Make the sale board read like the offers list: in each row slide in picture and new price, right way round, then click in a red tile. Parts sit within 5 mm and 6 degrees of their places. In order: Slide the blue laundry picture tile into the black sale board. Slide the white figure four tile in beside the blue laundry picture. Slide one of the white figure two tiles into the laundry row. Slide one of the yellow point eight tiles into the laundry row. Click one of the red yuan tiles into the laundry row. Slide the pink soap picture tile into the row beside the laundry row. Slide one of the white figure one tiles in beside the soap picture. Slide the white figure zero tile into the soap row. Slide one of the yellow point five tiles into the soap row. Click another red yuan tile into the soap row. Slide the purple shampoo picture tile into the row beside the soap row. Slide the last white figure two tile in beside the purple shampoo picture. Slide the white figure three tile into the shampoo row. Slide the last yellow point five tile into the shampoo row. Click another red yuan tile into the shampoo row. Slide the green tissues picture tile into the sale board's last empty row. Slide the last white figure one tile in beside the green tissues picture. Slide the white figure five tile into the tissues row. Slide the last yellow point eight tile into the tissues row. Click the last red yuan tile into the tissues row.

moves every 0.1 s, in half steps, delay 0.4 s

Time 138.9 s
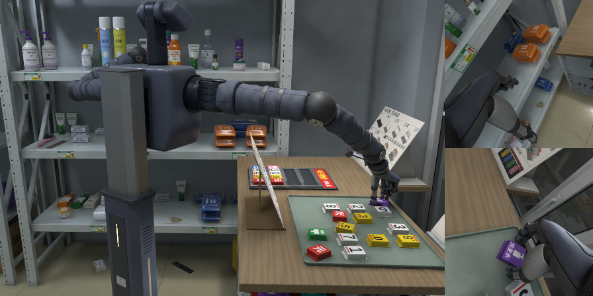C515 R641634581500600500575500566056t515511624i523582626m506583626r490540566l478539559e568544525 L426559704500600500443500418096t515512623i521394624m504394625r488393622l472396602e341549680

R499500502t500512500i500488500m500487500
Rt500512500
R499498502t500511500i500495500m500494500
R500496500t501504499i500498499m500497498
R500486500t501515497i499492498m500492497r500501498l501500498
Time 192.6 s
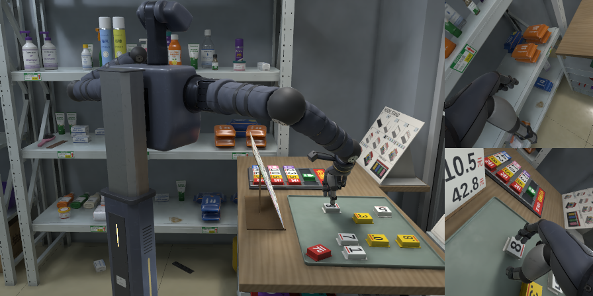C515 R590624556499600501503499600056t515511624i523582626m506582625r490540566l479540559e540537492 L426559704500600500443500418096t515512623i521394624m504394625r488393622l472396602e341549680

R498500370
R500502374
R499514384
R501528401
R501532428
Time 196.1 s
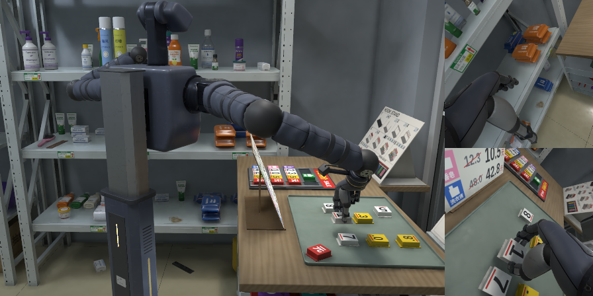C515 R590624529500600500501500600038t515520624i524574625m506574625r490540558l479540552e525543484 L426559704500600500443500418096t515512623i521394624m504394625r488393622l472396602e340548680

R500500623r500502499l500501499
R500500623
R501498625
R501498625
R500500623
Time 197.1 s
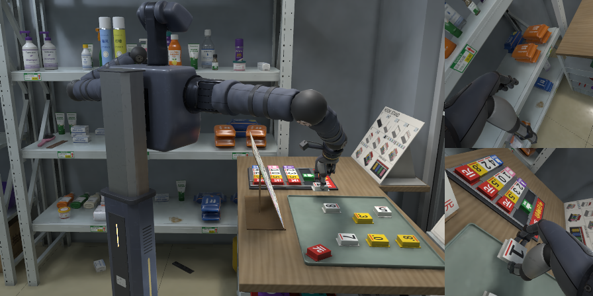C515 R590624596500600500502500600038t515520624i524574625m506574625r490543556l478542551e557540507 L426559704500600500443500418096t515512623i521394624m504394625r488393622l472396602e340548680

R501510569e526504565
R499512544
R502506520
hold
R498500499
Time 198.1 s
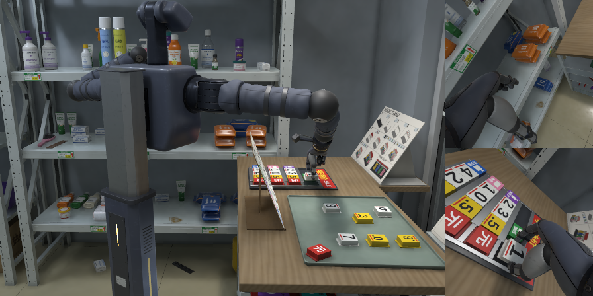C515 R590627629500600500503500600038t515520624i524574625m506574625r490543556l478542551e573543537 L426559704500600500443500418096t515512623i521394624m504394625r488393622l472396602e341549680

R504530498
R504518501
R500512500500500494500
R496508499499500489500t501528492m500486496
R496504505501498490500
R499502510
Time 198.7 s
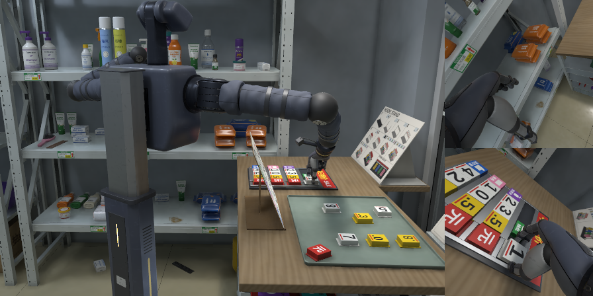C515 R590632629493600500502500600038t515520624i524574625m506574625r490543556l478542551e573546539 L426559704500600500443500418096t515512623i521394624m504394625r488393622l472396602e341549680

R501502508500500500500
hold
hold
R500500518500502500500
R502500538
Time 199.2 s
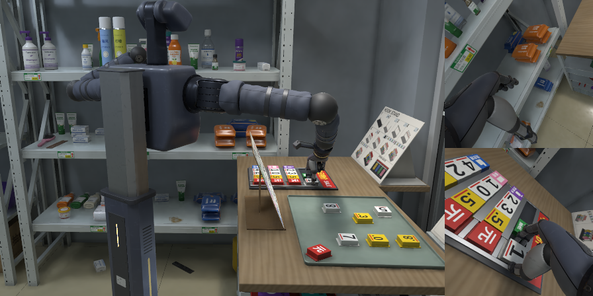C515 R590634630498600501501499600038t514520624i524573625m507574625r490543556l478542551e574546540 L426559704500600500443500418096t515512623i521394624m504394625r488393622l472396602e341549680

R503500558e511498552
R502500565
R503500555
R501500535
R500500516
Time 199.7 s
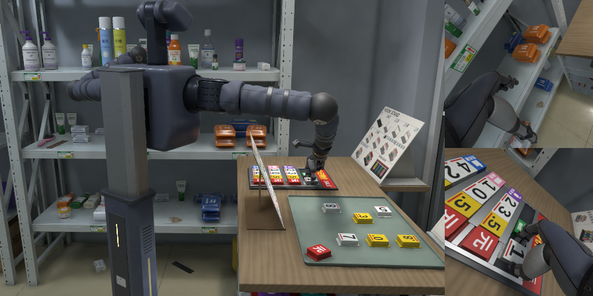C515 R590633634498600500502500600038t514520624i524573625m507574625r490543556l478542551e574546544 L426559703500600500443500418096t515512623i521394624m504394625r488393622l472396602e341549680

hold
hold
Rt504528492i498486497
Rt503522495i499489498m500489497
R501498498t501507499i500496499m500496499
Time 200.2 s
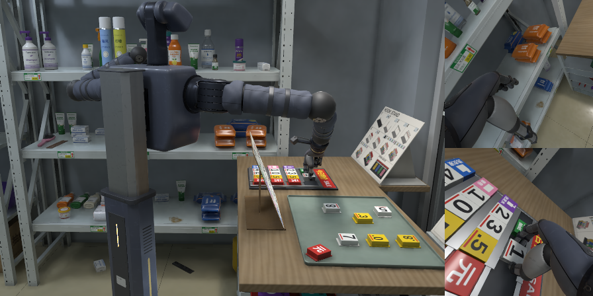C515 R590633646498600500502500600038t514520624i524573625m507574625r490543556l478542551e576547555 L426559704500600500443500418096t515512623i521394624m504394625r488393622l472396602e340548680

R501492498500502500500t499499500i500501500m500501500
R504474493500504500500t499498500i500502500m500502500
R510458482500510500500t499497500i500503500m500503500
R522460456500524500500t500494500i500506500m500506500r500499501l500499501
R536472430500538500500t501493500i500507500m500507500r500497503
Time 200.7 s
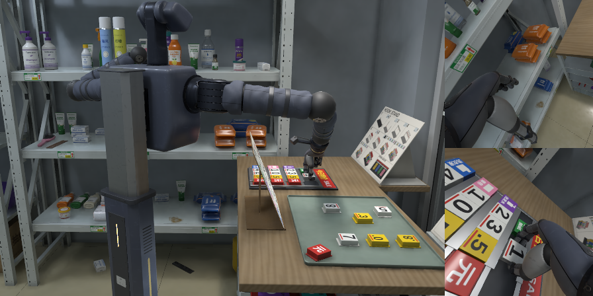C515 R590633646498600500502500600039t515519624i524574625m507574626r490543556l478542551e576547554 L426559704500600500443500418096t515512623i521394624m504394625r488393622l472396602e340548680

R549484405500550500500r500498506l501498505
R557492391499558502500r500499504l501499504
R559496385497560500500r500500503l501498504
R559498387498562499500r500500502l500499505
R559500387498562499500r500500502
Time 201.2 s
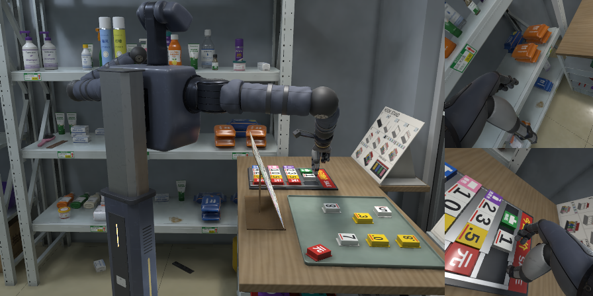C515 R597625635499600501524499597053t514513624i524581626m507581626r490541558l478541552e575542544 L426559704500600500443500418096t515512623i521394624m504394625r488393622l472396602e340548680

R560500386498562499500r500500502
R560500386500562500500r500500502
R560500386500562500500r500500502
R560500386498562499500r500500502
R558502389498562499500
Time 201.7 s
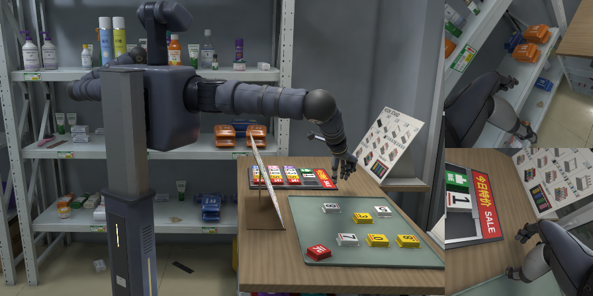C515 R613624604499600500572500569056t515511624i524582625m507583626r490540563l478539559e567541522 L426559704500600500443500418096t515512623i521394624m504394625r488393622l472396602e340548680

R553514398498556499500
R546526413498548499500
R533530436500534500500
R522528459500522500500
R511516481
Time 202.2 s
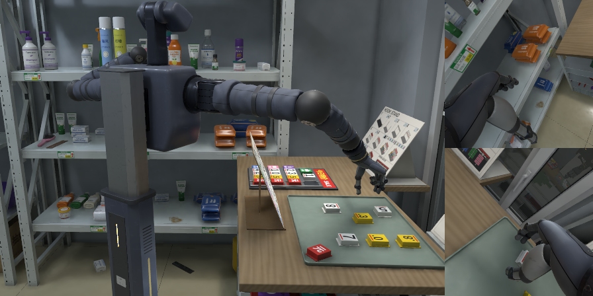C515 R629625574500600501598500518056t515511624i524582625m507583626r490540566l478539560e561541512 L426559704500600500443500418096t515512623i521394624m504394625r488393622l472396602e340548680

R504504495498504499500
hold
R499500502
R499504502
R498518499
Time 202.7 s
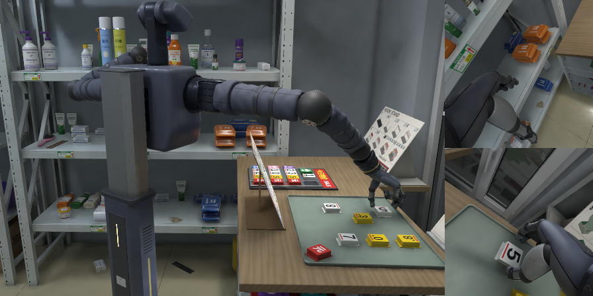C515 R636631561500600501600500495056t515511624i524582625m507583626r490540566l478539560e562541513 L426559704500600500443500418096t515512623i521394624m504394625r488393622l472396602e340548680

R500528497
R498520499
hold
R500500500
hold
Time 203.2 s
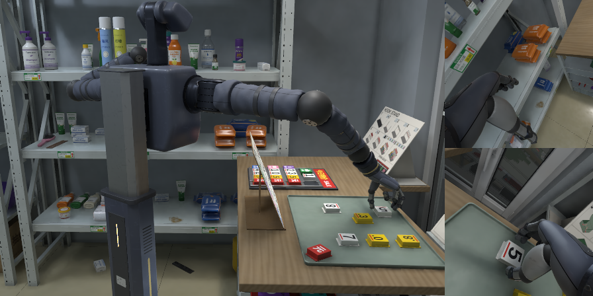C515 R636633561501600500600499495056t515511624i524582625m507583626r490540566l478539560e562541514 L426559704500600500443500418096t515512623i521394624m504394625r488393622l472396602e340548680

R500500500t500504500i500496500m499495500
Rt500512500i500488500m499488500
R500500503t500512500i500488500m500488500
Rt500510500i500494500m500494500
R500498500t500504499i499498499m500498499
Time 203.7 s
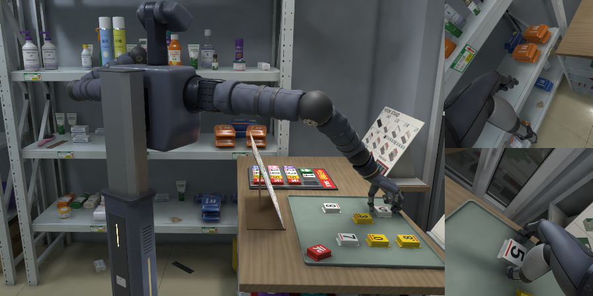C515 R636635561501600500600499495056t515511624i524582625m507583626r490540566l478539560e563542515 L426559704500600500443500418096t515512623i521394624m504394625r488393622l472396602e340548680

R500486500t501515497i499493498m500493497r500500498l501501498
R500472503t502525493i498487497m500487495r500500497
R495460515500492500500t503528492i499486497m499486495l501501497
R492454530499484502500t503529492i498484497m499485496r500500497
R486464556500470500500m499485495r500500497l500500498
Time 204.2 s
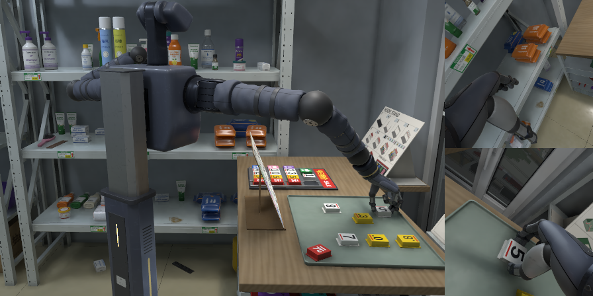C515 R636635561501600500600499495040t515518625i524574625m506574626r490540566l478539560e563542516 L426559704500600500443500418096t515512623i521394624m504394625r488393622l472396602e340548680

R481480578500458500500l500500498
R475492594500448500500r500500497l500500498
R469494605502442501500
R461498601502440501500r500501497l500501498
R455498599500440500500
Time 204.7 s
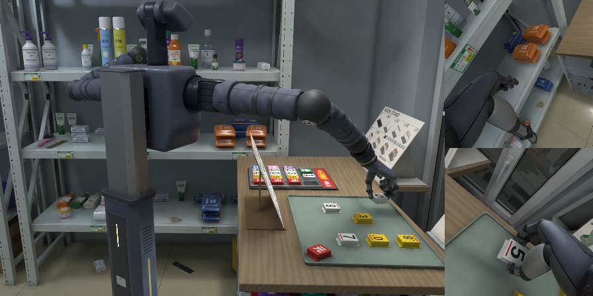C515 R634625570501600500599499511038t515520624i523573626m506573625r490540561l479540556e561541513 L426559704500600500443500418096t515512623i521394624m504394625r488393622l472396602e340548680

R449500593500440500500
R442500590500440500500i499485496r499501498l500501498
R434498583500440500500
R427498580500440500500
R422500573502440501500t502529492m500486496r500502499e518498531
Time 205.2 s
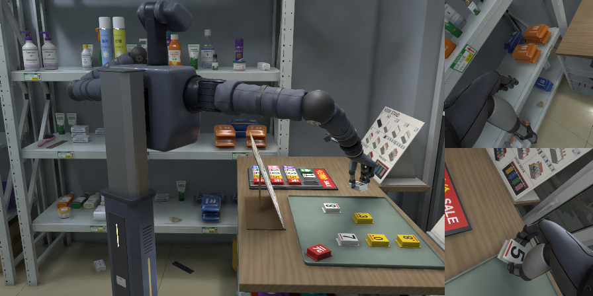C515 R624624597500600500579500561038t515519624i523573626m506573625r490541558l479541553e565542519 L426559704500600500443500418096t515512623i521394624m504394625r488393622l472396602e340548680

R419502570502442501500
R424504564501448498500
R430514551500454500500
R448514537500464500500
R465512523500478500500
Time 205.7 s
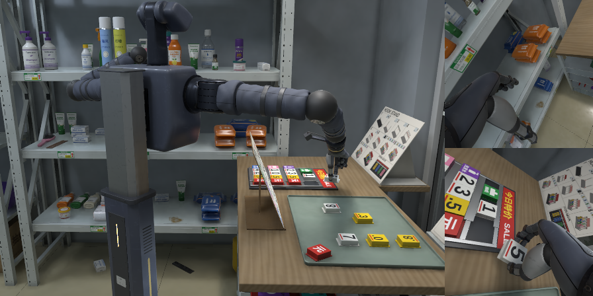C515 R604624618500600500535500594038t515519624i524572625m506573625r490543556l478542551e570543527 L426559704500600500443500418096t515512623i521394624m504394625r488393622l472396602e340548680

R484506510500490500500
R495502503502496501500
R500500500
hold
R500502500
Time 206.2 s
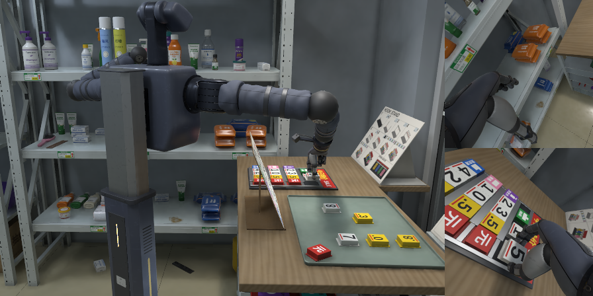C515 R590627629500600500503500600038t515519624i524572625m506573625r490543556l478542551e573544536 L426559704500600500443500418096t515512623i521394624m504394625r488393622l472396602e340548680

R503516500501502508500
R503530500500502516500
R504528501501500511500
R504520501
R500512500500500494500
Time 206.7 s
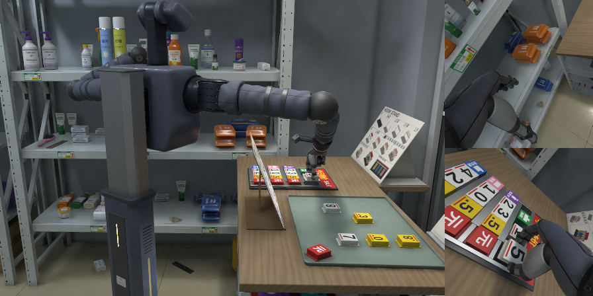C515 R590628629499600501503499600038t515519624i524572625m506573625r490543556l478542551e573545536 L426559704500600500443500418096t515512623i521394624m504394625r488393622l472396602e340548680

R496508499499500489500
R496504505501500490500
R498502509
hold
hold
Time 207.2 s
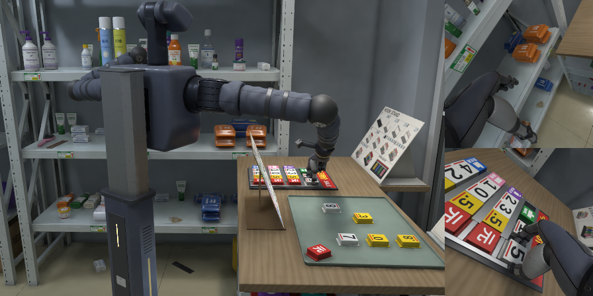C515 R590633630495600501503500600038t515519624i524572625m506573625r490543556l478542551e573547539 L426559704500600500443500418096t515512623i521394624m504394625r488393622l472396602e340548680

hold
R501500527e508496528
R503500552
R503500561
R503500549
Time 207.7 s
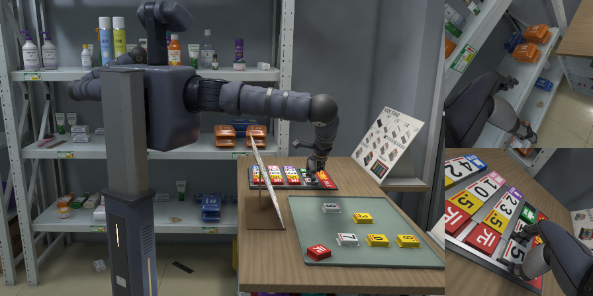C515 R590633631498600501503499600038t515519624i524572625m506573625r490543556l478542551e573547539 L426559704500600500443500418096t515512623i521394624m504394625r488393622l472396602e340548680

R499500528
R501500508
hold
R500500500
Rt502522495i499489498m499489497
